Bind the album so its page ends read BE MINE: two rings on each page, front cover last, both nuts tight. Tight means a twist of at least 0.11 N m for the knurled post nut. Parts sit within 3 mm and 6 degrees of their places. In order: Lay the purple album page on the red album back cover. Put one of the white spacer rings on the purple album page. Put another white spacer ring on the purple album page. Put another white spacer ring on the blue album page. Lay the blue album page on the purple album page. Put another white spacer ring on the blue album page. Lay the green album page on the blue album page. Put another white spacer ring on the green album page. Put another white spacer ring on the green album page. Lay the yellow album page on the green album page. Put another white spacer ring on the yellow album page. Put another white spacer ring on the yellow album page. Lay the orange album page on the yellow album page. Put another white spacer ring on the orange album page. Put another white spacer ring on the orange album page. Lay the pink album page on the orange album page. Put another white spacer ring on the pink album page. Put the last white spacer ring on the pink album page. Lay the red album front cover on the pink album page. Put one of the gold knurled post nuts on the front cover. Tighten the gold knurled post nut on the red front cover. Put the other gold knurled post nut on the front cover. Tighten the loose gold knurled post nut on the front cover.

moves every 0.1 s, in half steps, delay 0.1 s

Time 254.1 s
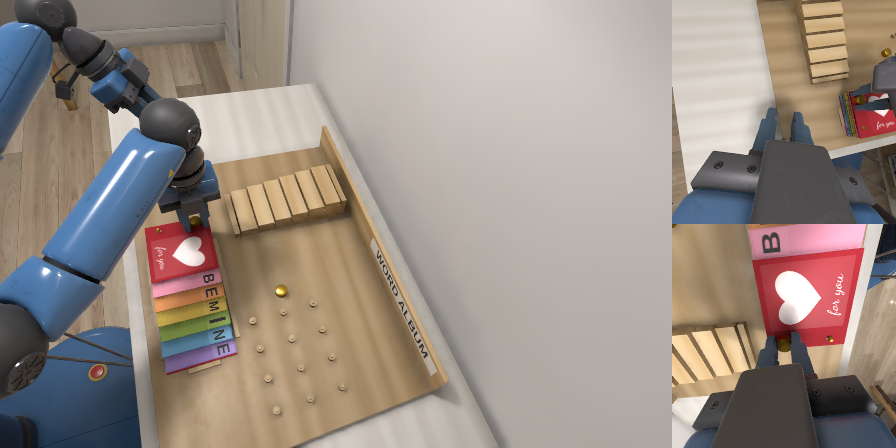C555 R460658353500600500406500465021e430613281 L443639395557582500500500400024e372627334

R500500500500504500500
hold
hold
R500500500500504500500
R500500500500530500500
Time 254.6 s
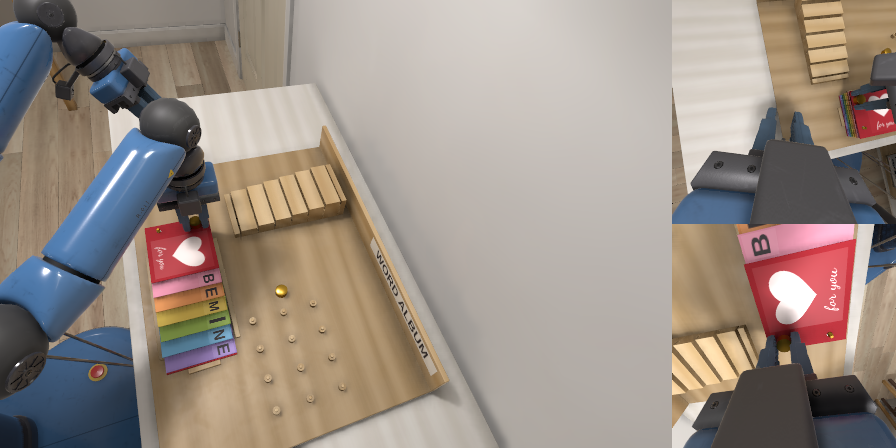C555 R460658353500600500405500467021e430613281 L443639395557582500500500400024e372627334

R500500500500552500500
R500500500500536500500
R500498500500512500500
hold
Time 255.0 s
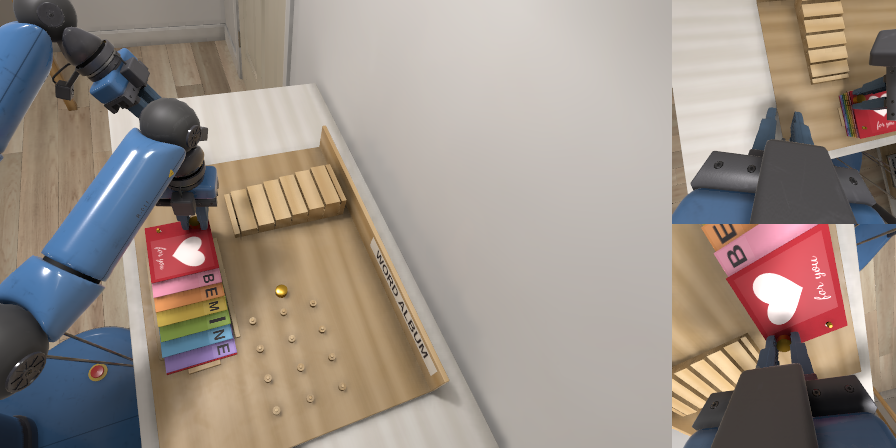C555 R460658353500600500400500491021e430613281 L443639395557582500500500400024e372627334

hold
R500498500500530500500
R500498500500554500500
R500500500500540500500
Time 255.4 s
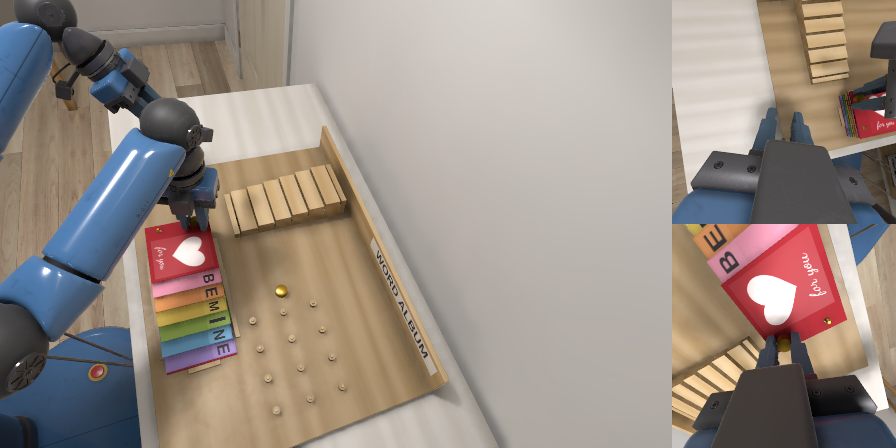C555 R460658353500600500401500511021e430613281 L443639395557582500500500400024e372627334

hold
hold
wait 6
R500500500501502498511
hold
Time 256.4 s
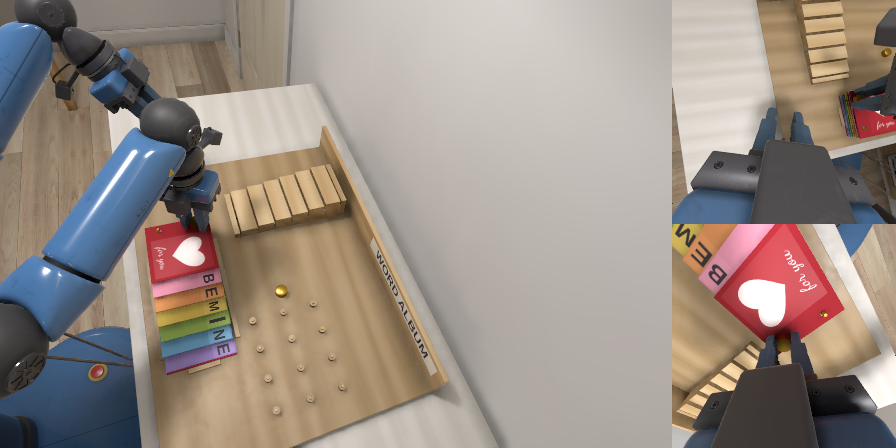C555 R460658353500600500402500517021e430613281 L443639395557582500500500400024e372627334

R501500498500500500500
hold
hold
hold
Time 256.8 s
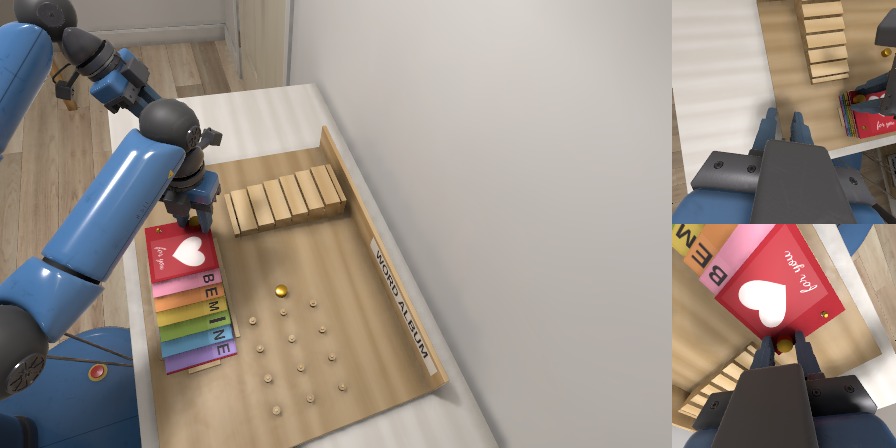C555 R461658353500600500402500518032e430613280 L443639395557582500500500400024e372627334

R503484499500494500500
R508458494500484500500
R524452485500460500500
R543466472500428500500
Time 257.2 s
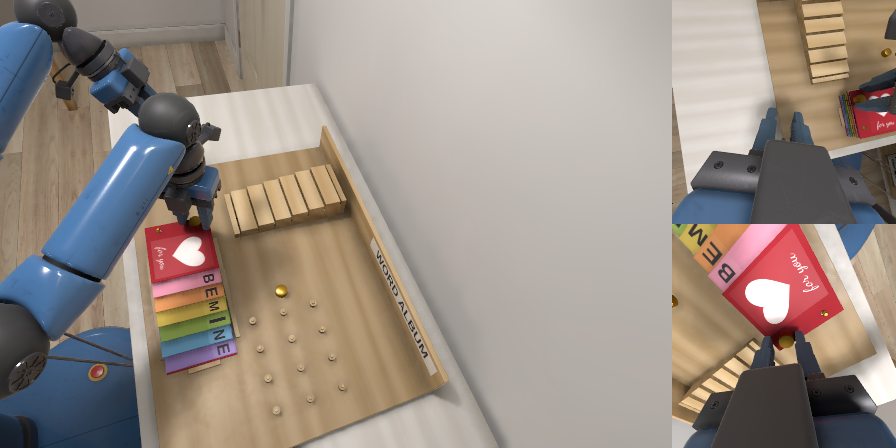C555 R462652352500600500400500508032e431612281 L443639395557582500500500400024e372627334

R555478465500408500497
R558482464500400500500
R556486463501400498500
R556490463501400496500
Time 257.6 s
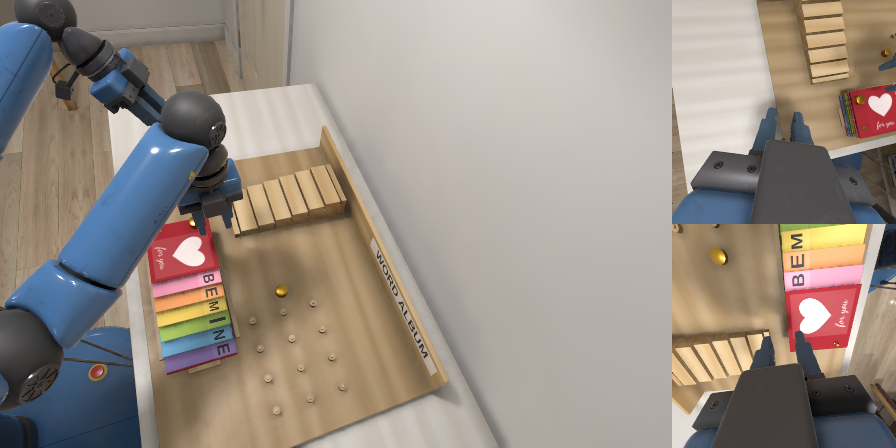C555 R474647345500600501419500441029e436613278 L443639395557582500500500400024e372627334

R553502465499400497500
R552518469498402499500
R552530469497400501500
R550536468498400499500
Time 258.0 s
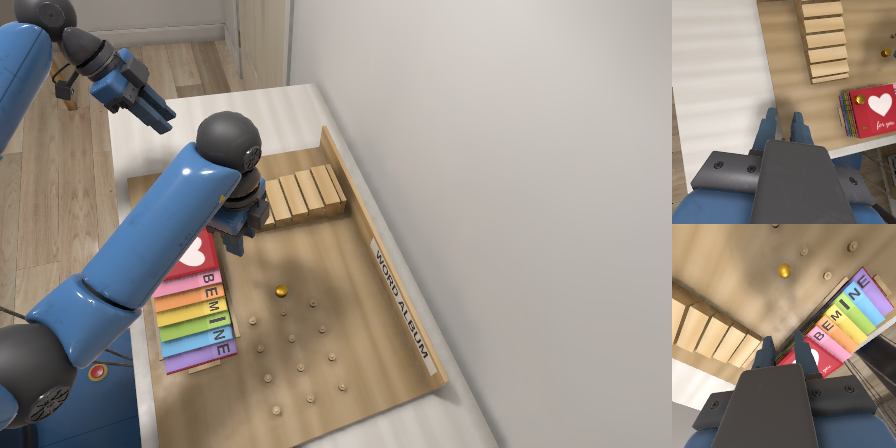C555 R486650337500600501482501402029e441613275 L443639395557582500500500400024e372627334

R550538470501400498500
R548540469500402500500
R543534472498412499500
R535526476501426498500
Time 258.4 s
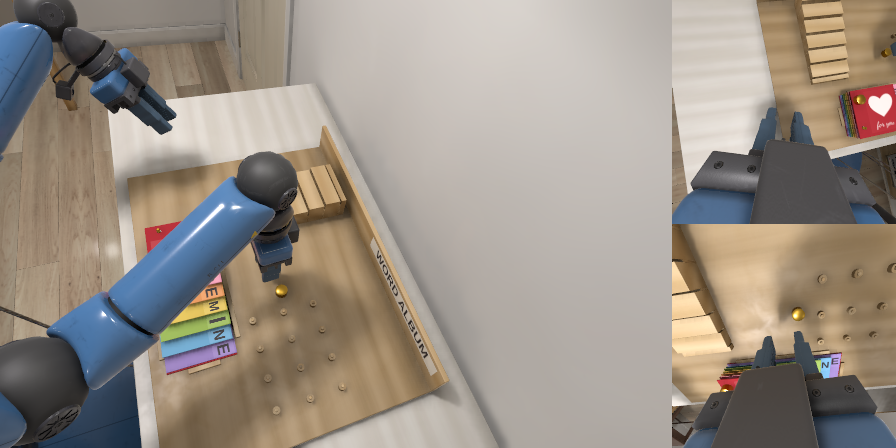C555 R497658330499600500554501416029e445613272 L443639395557582500500500400024e372627334

R524518485501450498500
hold
R500500500500496500500
hold
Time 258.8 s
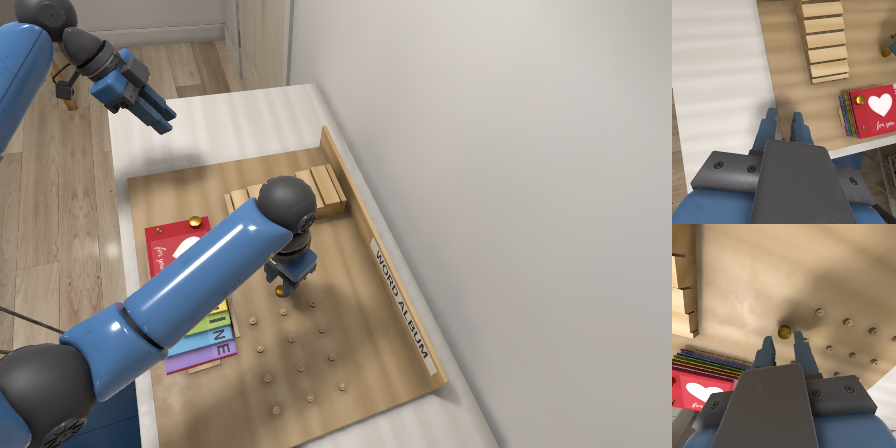C555 R502662328500600500577500436029e446613271 L443639395557582500500500400024e372627334

hold
hold
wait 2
R501514498
R501528498
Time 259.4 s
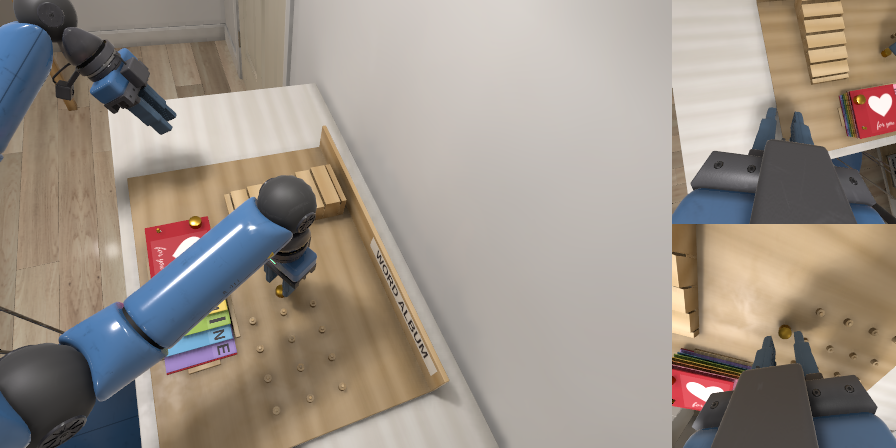C555 R501663327500600500577500436029e446613271 L443639395557582500500500400024e372627334

R503532499
R502530501
R500522500
R500512500
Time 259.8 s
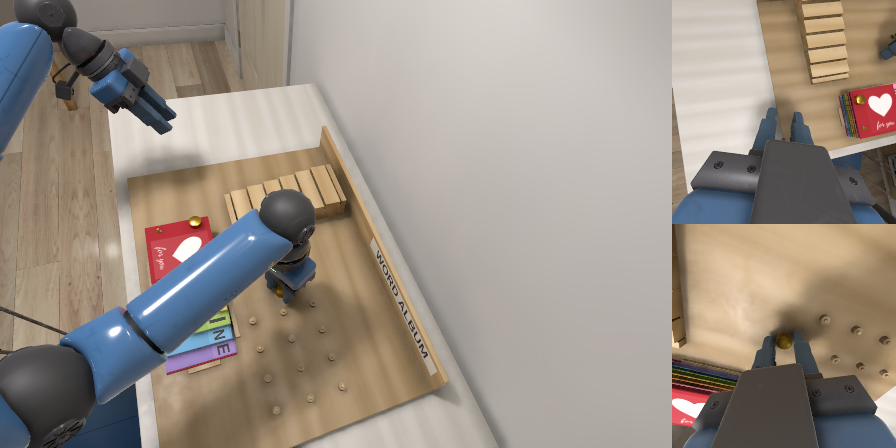C555 R502669327500600500577500436029e445613270 L443639395557582500500500400024e372627334

hold
R500500500
R500500500500500500471
hold
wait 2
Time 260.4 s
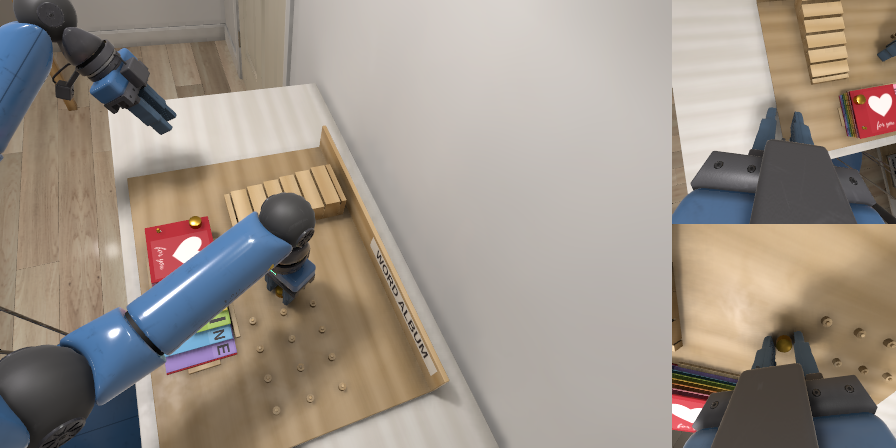C555 R502670327500600500577500436028e446613270 L443639395557582500500500400024e372627334

hold
hold
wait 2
R491474501500486500500
R482450505500470500500
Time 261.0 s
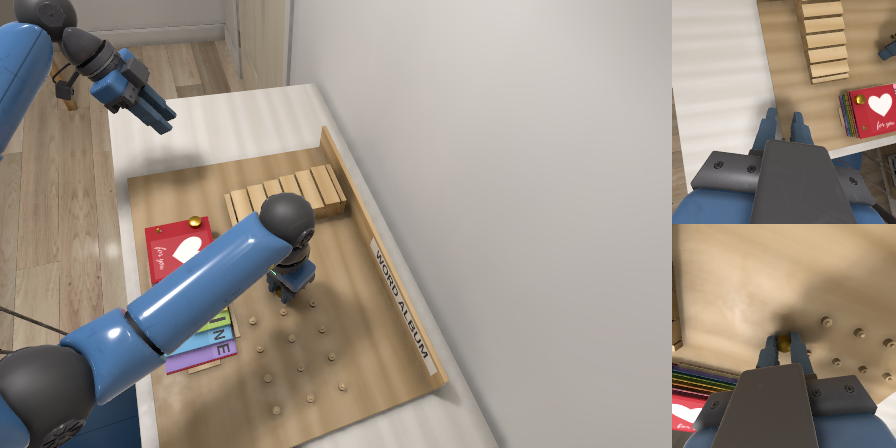C555 R502669327500600500578500437021e445613270 L443639395557582500500500400024e372627334

R467450512500442500500
R453458516500414500500
R446464518498404499500
R444466516498404499500
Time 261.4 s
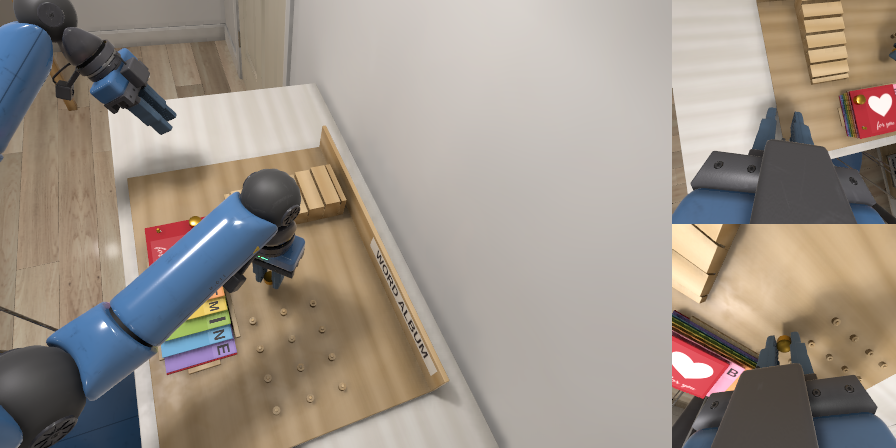C555 R493659330500600501599500484021e441615271 L443639395557582500500500400024e372627334

R444466516500402500500
R446466518500402500500
R446466518503402497500
R446470518507402492500
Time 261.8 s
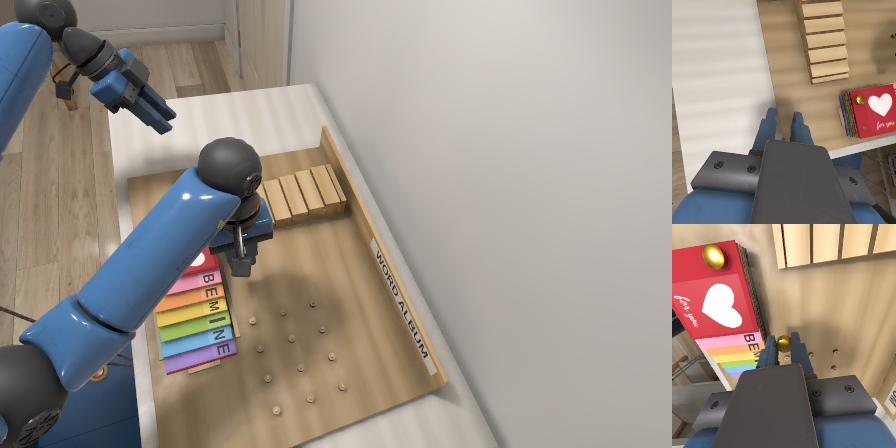C555 R481651334501600501583499556021e435616271 L443639395557582500500500400024e372627334

R443478519507402492500
R441488519504402493500
R439498520500402494500
R437506520497402495500
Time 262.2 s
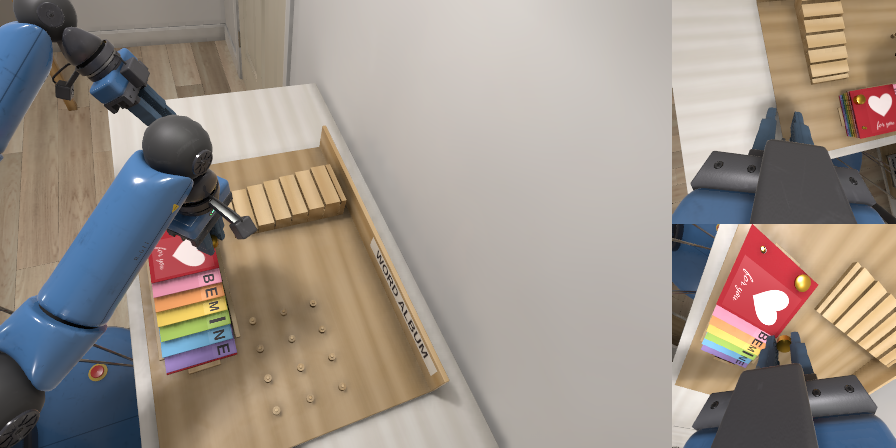C555 R468647338504600507522492597021e429619269 L443639395557582500500500400024e372627334

R437508520495402496500
R438510522495402496500
R436510521495402496500
R439510518494408498500
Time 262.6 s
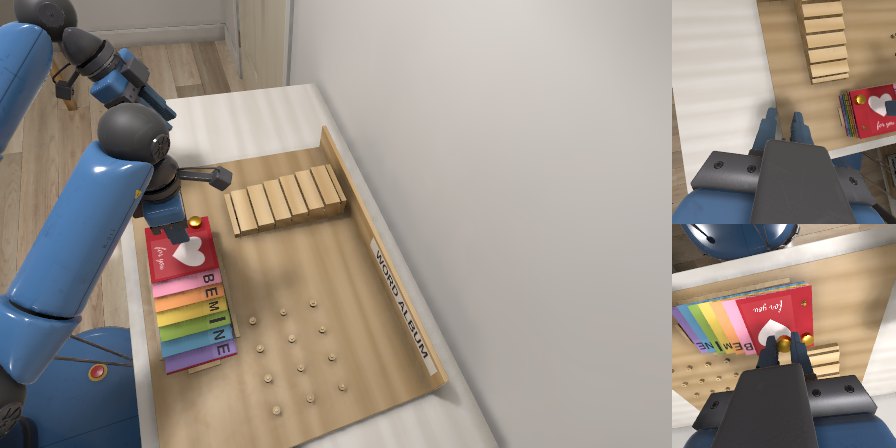C555 R454649343503600506448497585021e424619271 L443639395557582500500500400024e372627334

R453520514493426502500
R469526511491450503500
R484516505493474502500
R496504501
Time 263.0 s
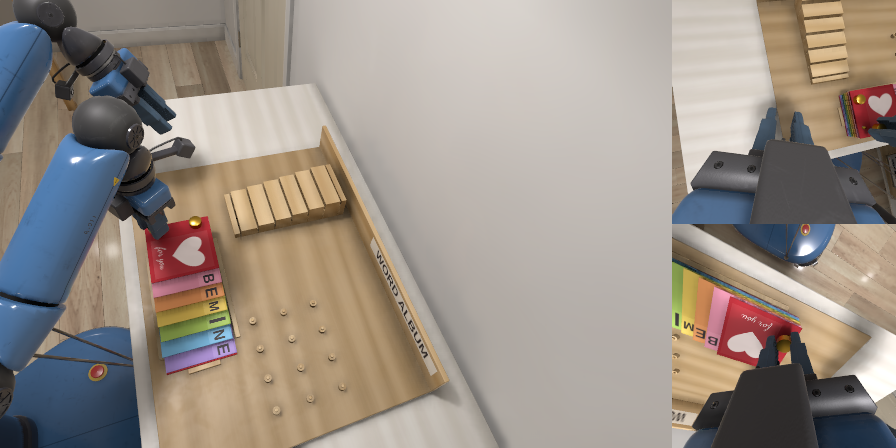C555 R444654346500600500414500550021e422618273 L443639395557582500500500400024e372627334

hold
hold
hold
hold
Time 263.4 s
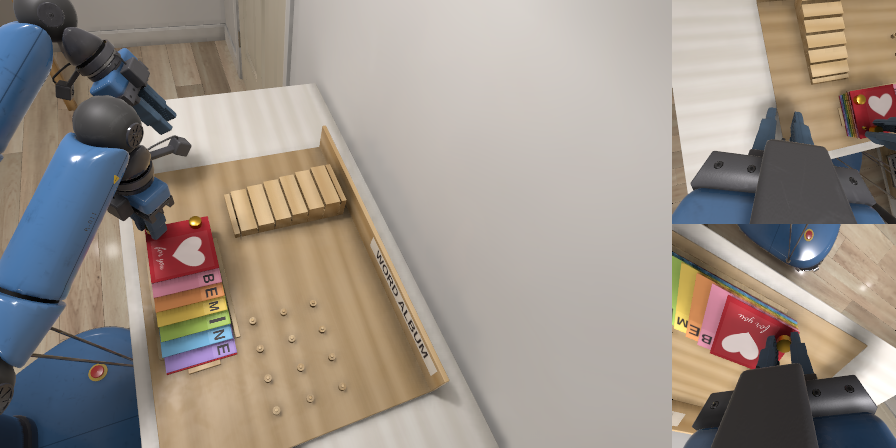C555 R444654346500600500413500549021e422618273 L443639395557582500500500400024e372627334

hold
R504506508
R506512513
R505510510
hold
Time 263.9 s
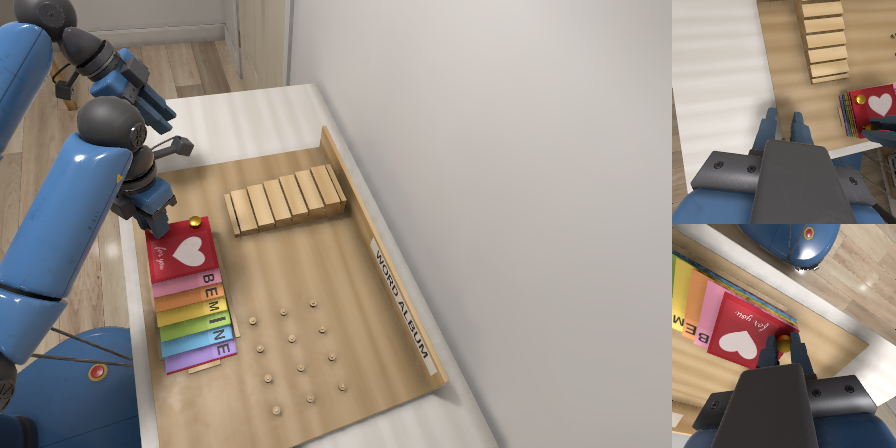C555 R445656348500600500413500550021e423618274 L443639395557582500500500400024e372627334

R500502500
R500504500
R500504500
R500504500
